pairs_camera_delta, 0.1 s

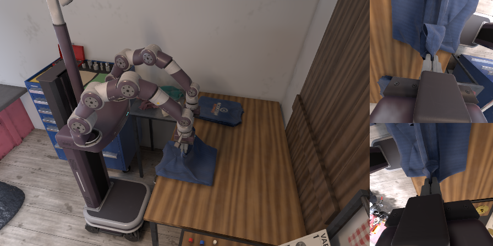R -3 134 1194, -2 71 70, 98 15 -12, 7. L 31 12 1346, -5 82 56, -98 -14 12, 6. Base. Camera 1865, 3 -77 -64

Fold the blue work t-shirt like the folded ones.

R: position x=-1 y=+0 z=+0 rotation rx=-0.1 ry=+0.1 rz=-0.1 grip=+1 | L: position x=-1 y=+0 z=+1 rotation rx=+0.1 ry=+0.2 rz=-0.2 grip=+1
